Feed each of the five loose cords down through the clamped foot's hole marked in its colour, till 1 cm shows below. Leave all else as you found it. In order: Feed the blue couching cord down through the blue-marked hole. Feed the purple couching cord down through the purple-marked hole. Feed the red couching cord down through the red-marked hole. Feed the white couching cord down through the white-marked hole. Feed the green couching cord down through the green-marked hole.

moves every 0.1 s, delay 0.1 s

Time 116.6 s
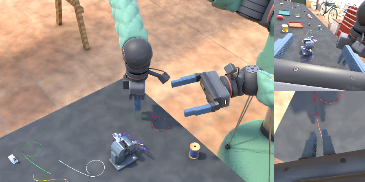C543 R501727469500600499496499400014e486651593 L529689441403511478478500598110e663665359

hold
hold
hold
hold
R502505500499500500500
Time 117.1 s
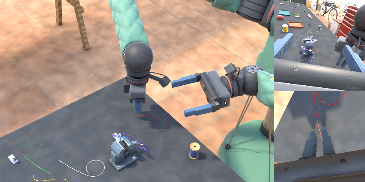C543 R502730469500600500496500400014e485652592 L529690441403511478478500598110e663665359

R502511499498500500500
R501512500
R501510500
R502507500
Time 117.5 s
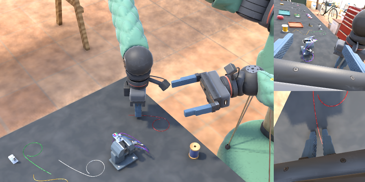C543 R502735469501600498496498400014e485655593 L529690441403511478478500598110e663665359

R502502500
R501499501
R501499501
hold
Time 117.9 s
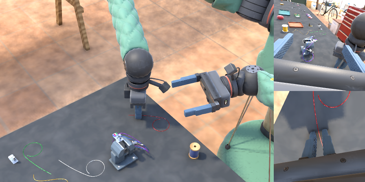C543 R502736469500600498496498400014e485656593 L529689441403511478478500598110e663665359

hold
R501499501500501500492
hold
hold
hold
